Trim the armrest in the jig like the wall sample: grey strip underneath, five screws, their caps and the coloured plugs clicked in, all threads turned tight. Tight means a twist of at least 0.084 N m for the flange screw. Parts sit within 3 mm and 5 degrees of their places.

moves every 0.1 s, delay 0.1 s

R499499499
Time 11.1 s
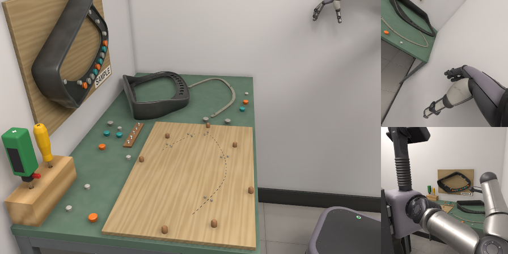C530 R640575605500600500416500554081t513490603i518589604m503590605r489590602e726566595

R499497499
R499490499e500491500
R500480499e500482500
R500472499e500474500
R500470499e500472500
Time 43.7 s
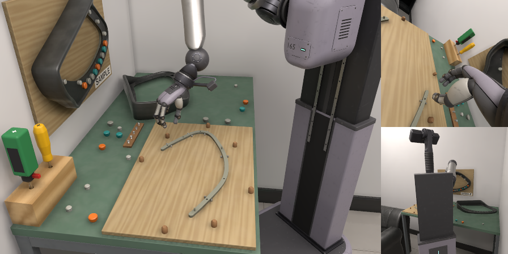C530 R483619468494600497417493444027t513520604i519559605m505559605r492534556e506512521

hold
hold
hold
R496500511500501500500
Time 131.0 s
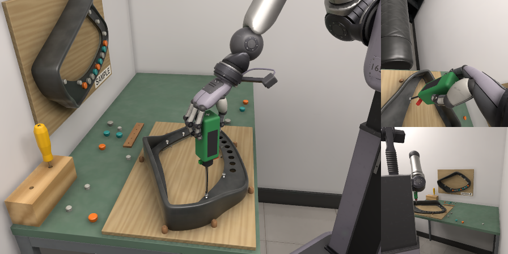C530 R509592408497600498415497448037t514516604i517565606m503565605r490566602e569493452

R501504500t500522494i500487498
R502506500t501524493i500486497
R502507500t501525493m500493498
R502507500i500485497m500492498
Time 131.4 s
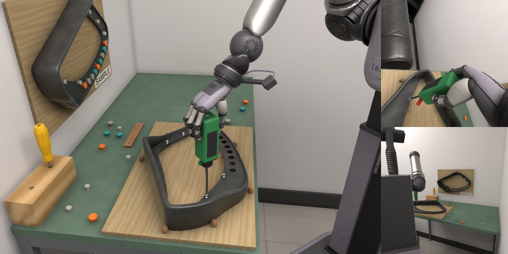C530 R509593408497600498415496448037t513516604i517565605m503566605r490566602e568494452

R501507500t501526493i500484497r500498500
R501507500500500499500t501526492m500491498
hold
Rt502525493i499483497
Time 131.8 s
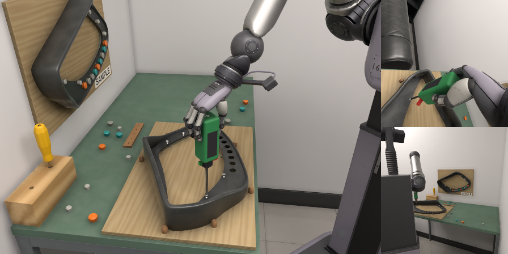C530 R509593408496600498415496448036t513517604i518565605m503566605r490566602e567494452

hold
R501507500
hold
hold
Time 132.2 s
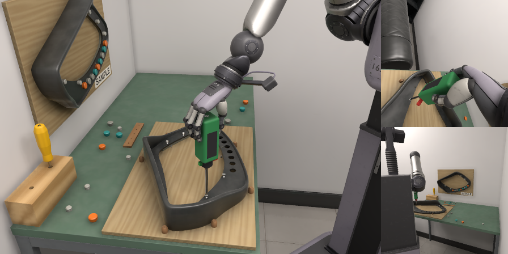C530 R509594408496600497415496448036t513516604i517565605m503566605r490566602e567494453

hold
Rt501524493i500484497m501492498
R502506500
hold
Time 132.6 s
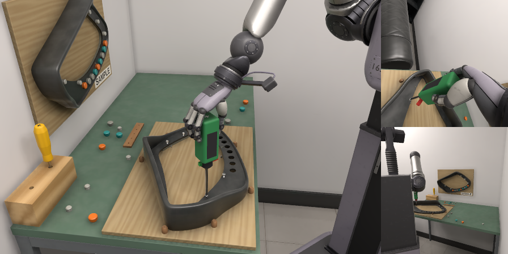C530 R509594408497600497415496448036t513516604i517565605m503566605r490566602e567494453

R502506500
hold
R501506500
hold
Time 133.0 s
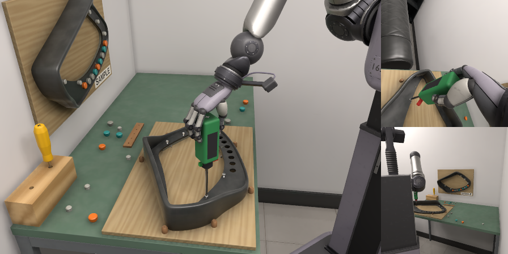C530 R509594408496600497415496448037t513516604i517565605m503566605r490566602e567494453

R501506500
hold
hold
hold
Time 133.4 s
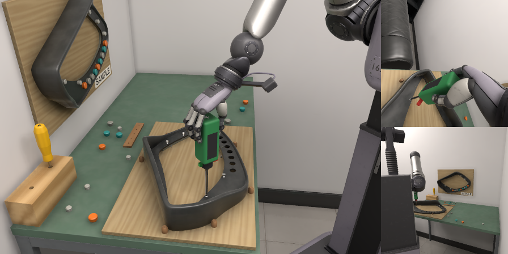C530 R509594408497600497415496448037t513516604i517565605m503566605r490566602e567495453

R501506500
hold
hold
hold
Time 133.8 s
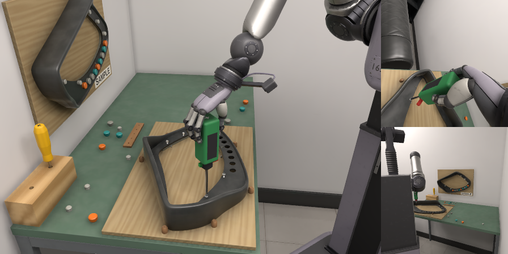C530 R509595408497600497415496448037t513516604i517565605m503566605r490566602e566495453

hold
hold
hold
hold
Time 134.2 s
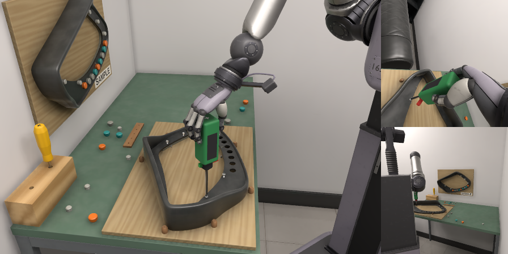C530 R509595408497600497415496448037t513516604i517565605m503566605r490566602e566495453

hold
hold
hold
Rt504524493i500485497
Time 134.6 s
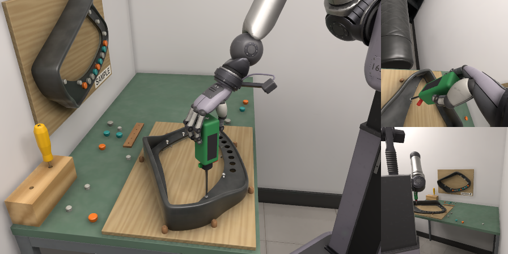C530 R509595408497600497415496448037t512516604i517565605m504566605r490567602e566495453

hold
R501501500500499499500
R502497500500495500500
R502495500500490500500
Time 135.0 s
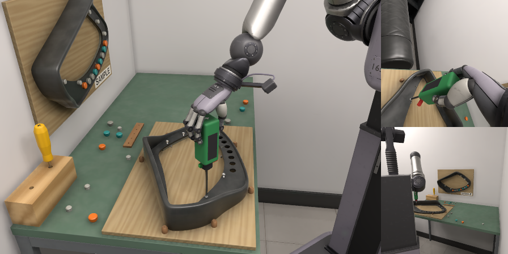C530 R509595408497600497415496447037t511516604i518564605m504566605r490567602e566495453

R501495501500486500500t508525493i499487497m499491498
R500495502500483500500t511524494i499488498r500497499
R501495501500482500500t511523495i499489498
R502495501500481500500t509522495m499493499
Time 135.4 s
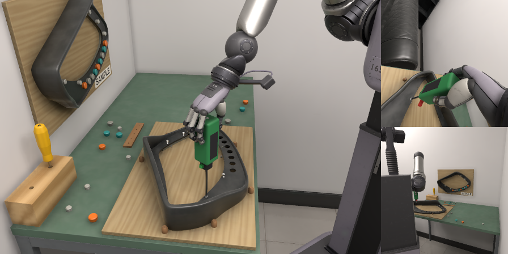C530 R509595409498600497424497435037t510515604i519564605m504566605r490567602e562495460

R502495500500481501500t507521495r500499500
R502495500500482501500t504520496
R502494500500486500500t502519496i499488498m500495499r500498500
R502495500500491500500t499518496i499488498
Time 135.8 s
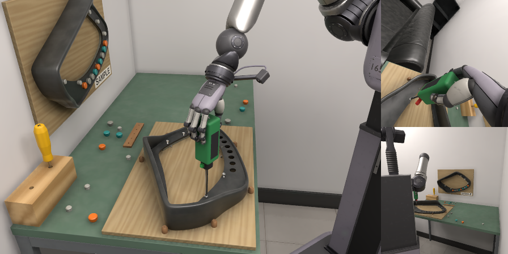C530 R509594409498600497440496420037t517516605i518565606m503565606r490566602e556498470

Ri499489498r500498500
Rt498518496i500489498m500496499r500498500
Rt499519495
Rt499520495i500488498m500495499
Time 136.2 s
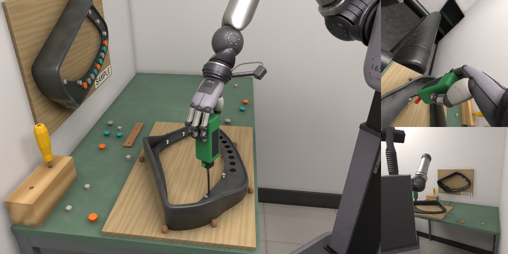C530 R509593409498600497447496415037t516516605i517565605m503565606r489565602e555499473

hold
Rt499521494i500487497m501494498
Rt498521494
hold
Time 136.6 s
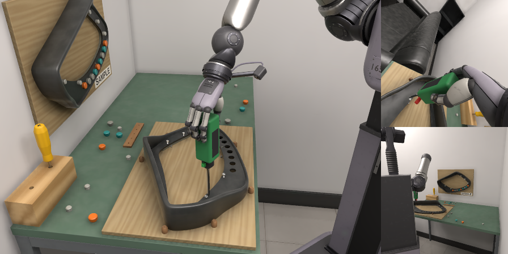C530 R509593409498600497447496415037t516516605i517565605m503565606r489565602e555499473

Rt499523494i500487498r500497500
Rt499525493i500486498
Rm500493499
Rm500493498
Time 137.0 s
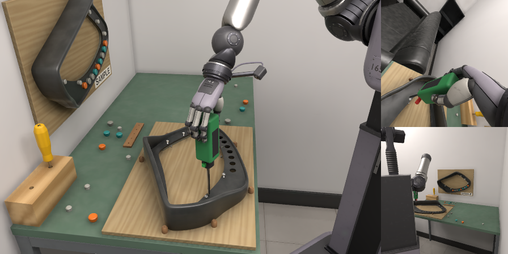C530 R509593409498600497447496416037t514516605i518565605m503565605r489565602e555499473

Rt500523494r501496499
hold
R502498500t500521495i500487498m500494499r501497499
R505492504500501500500t500520495i500488498
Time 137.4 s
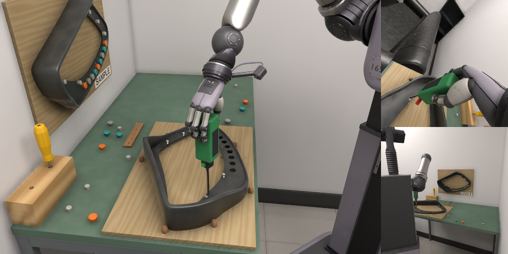C530 R509593409498600497447496416037t514516605i518565605m503565605r490565602e555499473

R508486509500503500500i500489498
R510485512500510500500t499519495m500495498r500498500
R511488513501516501500t499519496
R511492513502521501500t499518496
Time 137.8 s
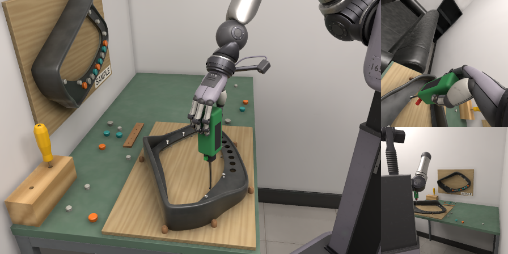C530 R511590412498600497441496419037t513515605i518565605m503565606r490565602e558496474

R511494513502522501500t500521495
R511495515502523501500t501522494i499488498m500494499
R512496517501523501500t501524494r500497500
R512496518501523501500
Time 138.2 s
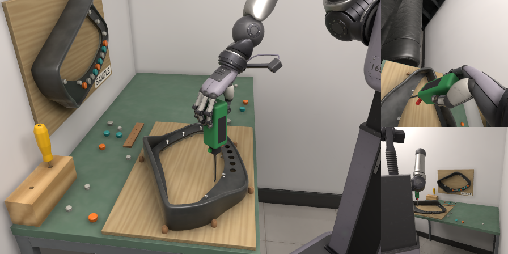C530 R515588417497600499423497437037t513515605i518565605m503565605r490566602e567489467

R512497518501523501500t501524493i500487497m501493498
R512498516502523501500r500496499
R511498514502522501500t501522494
R509499512502521501500
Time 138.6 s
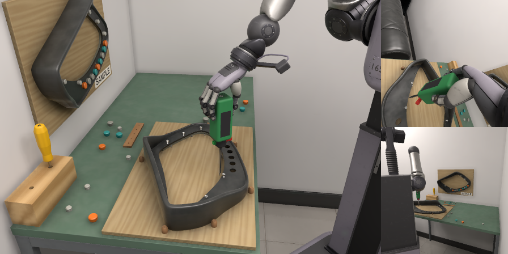C530 R518588423496600501409497459037t513516604i518565605m503565605r489565602e578486457

R507500510501518501500
R508504510501512500500
R508507511e499501499
R506506509
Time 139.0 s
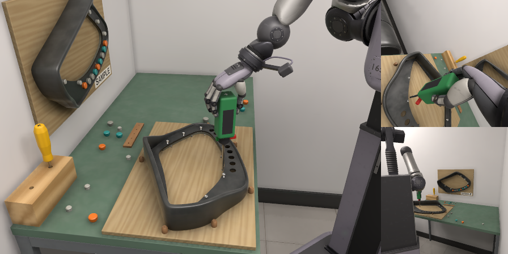C530 R521589426496600503403497478037t513516605i518565605m504565605r489565602e588487447

hold
hold
R502499499
hold
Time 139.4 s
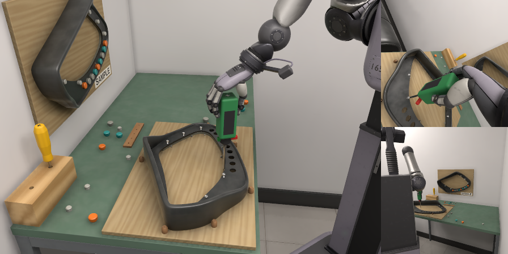C530 R522590428496600503402497478037t513516605i518565605m504565605r489565602e586486448

hold
R501501500
R500504500
R501504500
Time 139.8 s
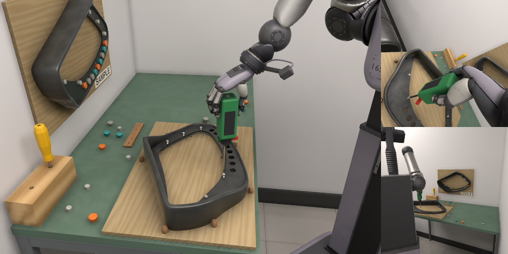C530 R522591428496600504402497478037t513516605i518565605m504565605r489565602e586487448

R500503500
R501502499
R501502499
R501503499
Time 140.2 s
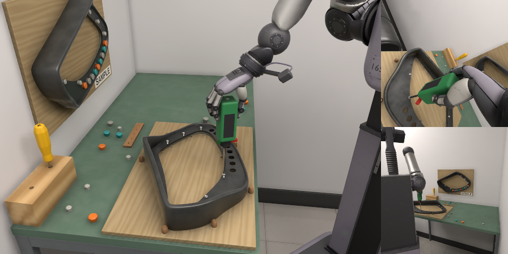C530 R522593428496600504402497478037t513516605i518565605m504565605r489565602e584487449

R501504500
R501506500
R502508500
R501508500
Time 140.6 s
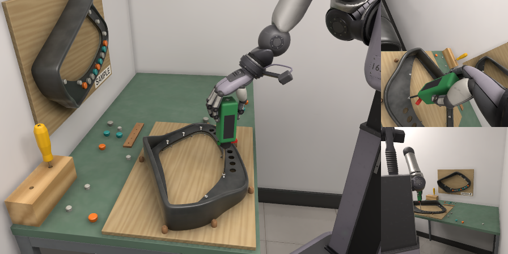C530 R521593428496600503402496478037t513515604i518564605m504565605r489565602e582488449

R501508500500500499500t501525493m500494499r501497500
Rt502527492i500486498m500493499
R501507500t502528492
Ri500485497
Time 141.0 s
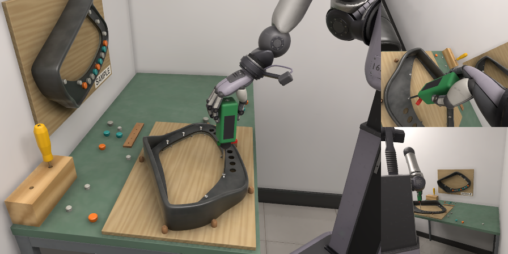C530 R521594428495600503402496478037t513516604i518565605m503565605r490565602e581488449

Rt501526493m500492498
R501507500
Rt501524493i499486497
R501507500
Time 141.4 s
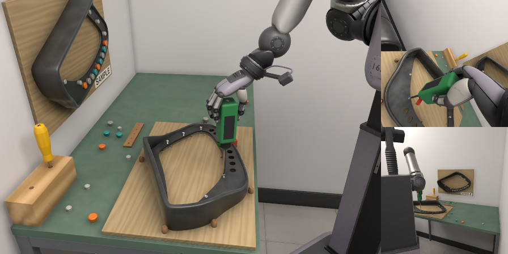C530 R522594428495600503402496478036t513516604i518564605m503565605r490565602e581488449

hold
hold
hold
hold
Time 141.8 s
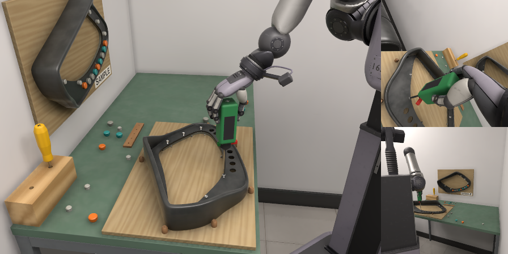C530 R522594428495600503402496478037t513516604i517564605m503565605r490565602e581488449

R501506501
hold
R501506500
R501506500
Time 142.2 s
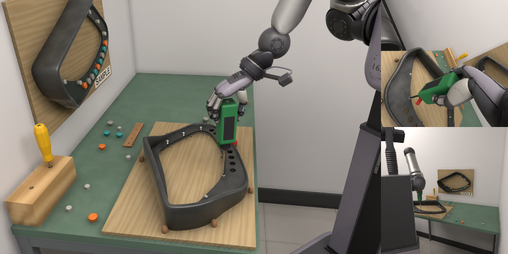C530 R522594428495600503402496478037t513516604i517564605m503565605r490565602e581488449

hold
hold
hold
hold
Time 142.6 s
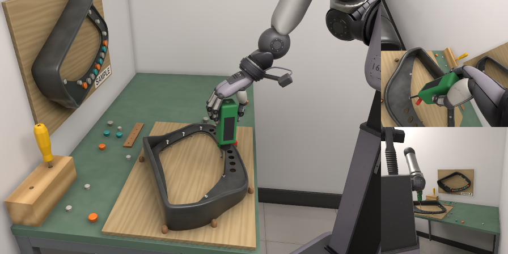C530 R521595428495600503402496478037t513516604i517564605m503565605r490565602e580488449

hold
R501505500
hold
hold
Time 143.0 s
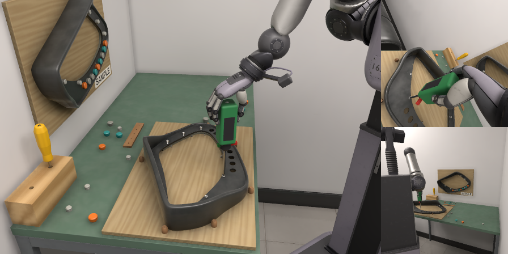C530 R521595428496600503402496478037t513516604i517564605m503565605r490565602e580488449

hold
hold
Rt504525493i500487498
hold
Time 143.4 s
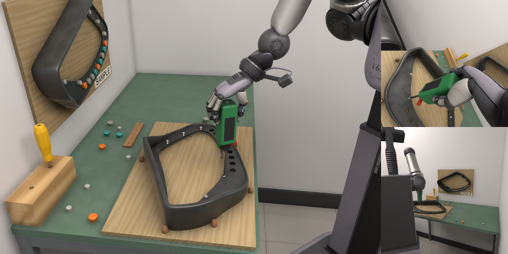C530 R521595428496600503403496478037t510515604i518564605m504565605r490566602e580488449

Rt507526493r500496499
hold
Rt512525494i499490499m499492499
hold
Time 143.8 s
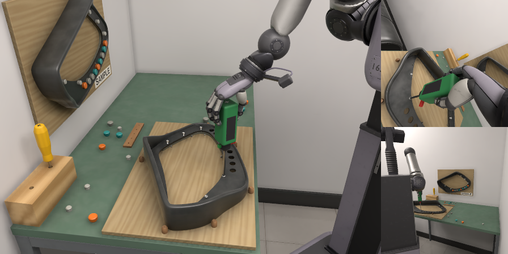C530 R522595428496600503403496477036t504515603i519562605m505567605r490568602e580488449

Rt519523495i498493499r499495500
Rt520521496i498495499m498492498r500496500
Rt519518497i498496499
R501502502500501499500t518516498i498497500m497493499
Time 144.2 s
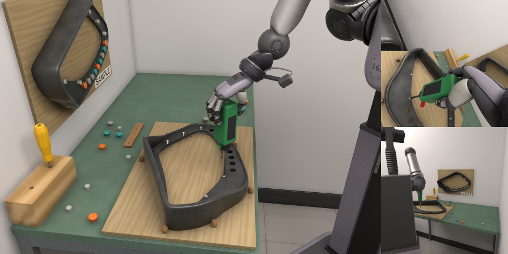C530 R522595428495600503403496476037t502515603i519561605m505567605r489567602e579488450

R501499501500498499500
R501497501500495499500t518519497i498495499m497492499
R501497501500495500500t518521496i498493498
R501497501500494500500r500497500
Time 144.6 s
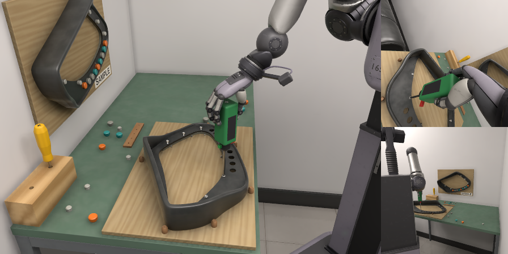C530 R522595428496600503404497471038t505515604i518563605m504568606r489567602e578488453

R502497501500492500500t517522495i498492498m498491498
R502496501501489500500t517525493i498490498r500496499
R502496500500486500500t517526493m498490498
R502496500500483501500i499488498
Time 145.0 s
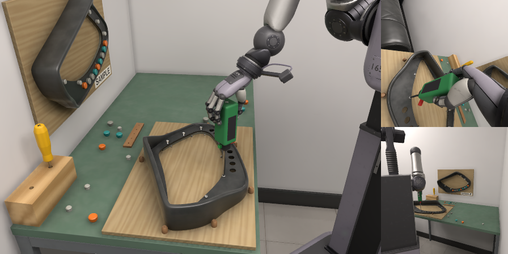C530 R522595429496600503409498460038t510515604i517564605m503567606r488566602e574487459

R502496500500482501500
R502496500500481501500t512524493r501497500
R502496500500481500500t510523494m500492498
R502496500500482500500t507521494m500493498
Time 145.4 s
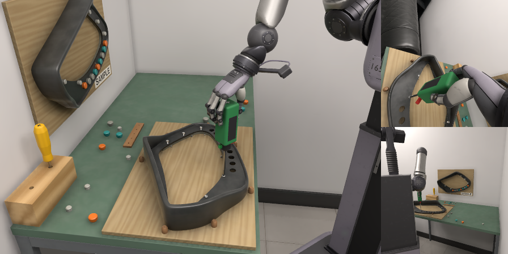C530 R522595429496600502420497440037t517516605i517565606m502565606r489563602e569488470

R502496500500483500500t504520495i499487498r501498500
R502496500500485500500t501518496i500487498
R502495500500489500500t498518496i500488498m501495499
R502495500t496516496m501496499r500499500
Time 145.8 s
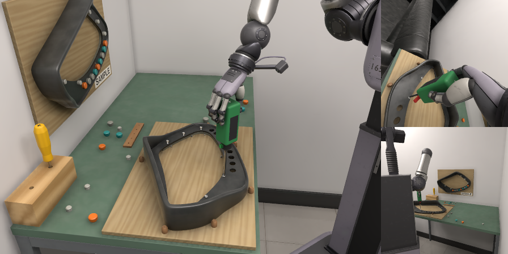C530 R522594429495600501433497426036t522516604i516565606m502564605r489561602e565490480

R501497500500497500500t495516497
Rt495516497
Rt495518496i501487498
Rt495520495m500495499
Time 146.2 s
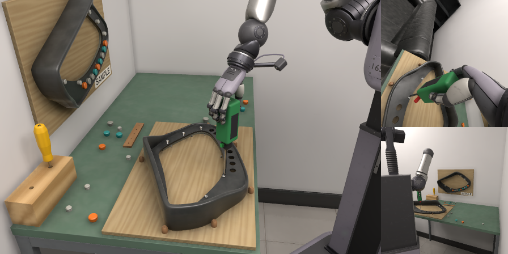C530 R522593429495600501436498423037t519515605i516565606m503564605r489562602e564490483

R502498499
R501497500
R496491505500501501500
R489484512500503501500t497519495
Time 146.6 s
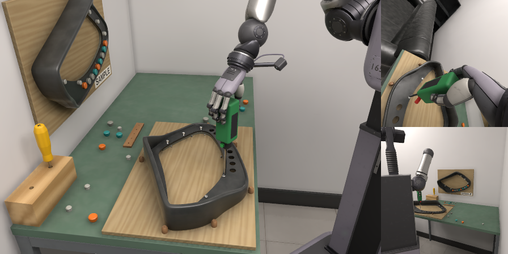C530 R522593429496600501436498423037t516515605i517565606m502565606r489563602e564490483

R477483525500509500500
R468487536500515500500
R460492544500519500500t497519496i500489498
R456494547501521500500
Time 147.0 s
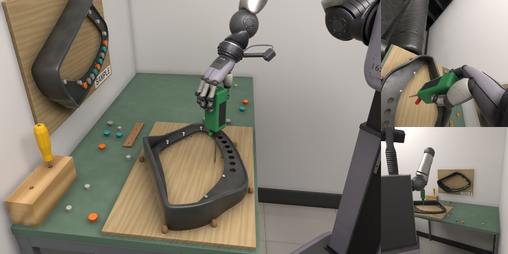C530 R514589438495600501428497431037t514515605i517564606m502565606r489563602e566489487

R454495548501521500500
R454496549501521500500
R455496549501520500500
R456497548501520500500
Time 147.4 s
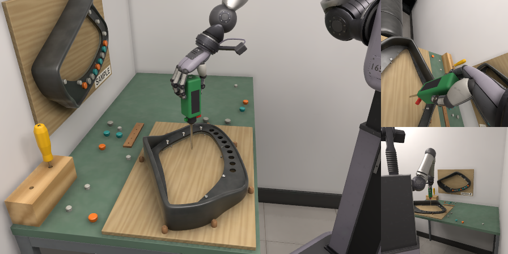C530 R500588452496600502415498447037t513514605i517564606m502565606r489563602e565490488

R460498543501519500500t499521495i500490498m501494498
R467500536501517500500
R476504526501512501500
R484507518
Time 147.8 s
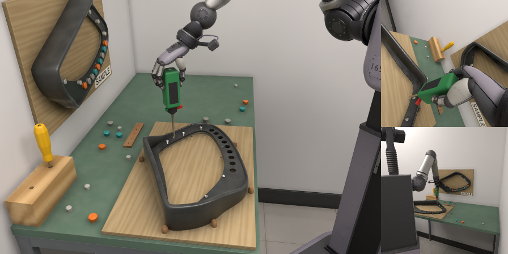C530 R484588468498600503405499469037t512514605i517564605m503565605r489564602e561493487

R491507510t500522494r501497499
hold
R500500501i500489498
Rt500523494
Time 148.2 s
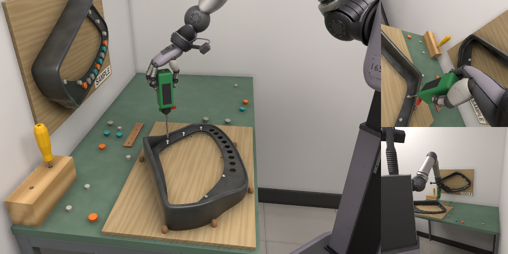C530 R481591472497600504404498473037t512515604i518564605m503565605r489564602e558496487

Rm500493498r501497500
Ri499488498
R502499499
R502501498499500501500
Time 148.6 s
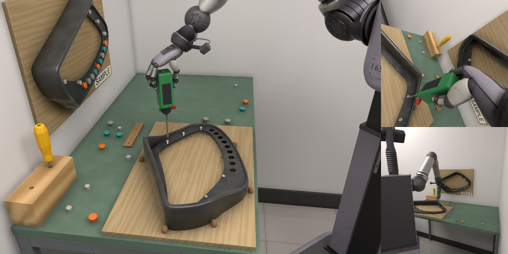C530 R481591472497600504404498473037t512515604i517564605m503565605r490565602e558496487

R502502497
R502502498t500521495
R502502498
R502501499
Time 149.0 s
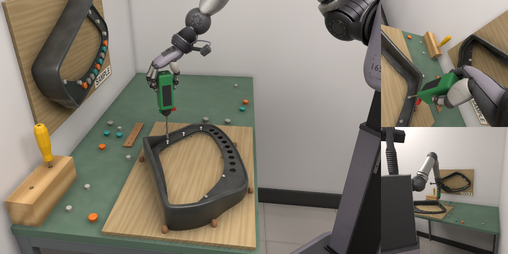C530 R481592472496600503404497473037t512515604i517564606m503565605r490564602e557497488

R502502499
R501503499
R501505499
R501506500
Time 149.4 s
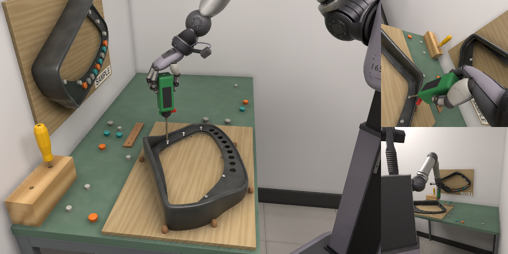C530 R481593471496600503404497473037t512515604i517564606m503565605r490564602e557497488

R502507500
Rt501522495
Rt501523494
R501507500
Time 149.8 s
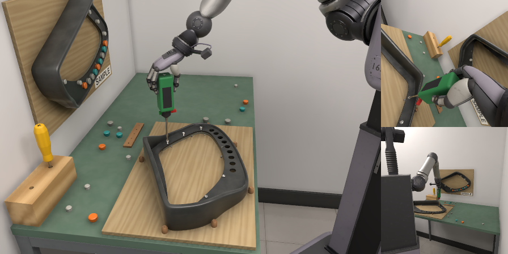C530 R481593471495600503404496473037t512515604i517564606m503565605r490564602e556498489

Rt501524494
Rt502525493i500487497r500496499
hold
hold
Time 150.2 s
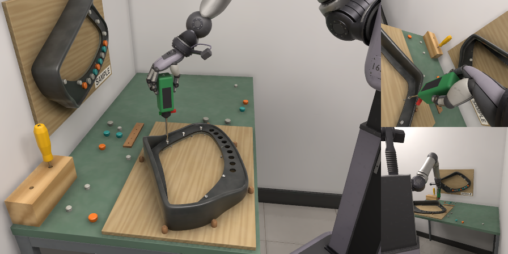C530 R481594471495600503404496473037t512515604i517564605m503565605r489564602e556498489

Rt502526492i500486497m500492498
Rt501527492i500485497
R502506500
Rt501526493
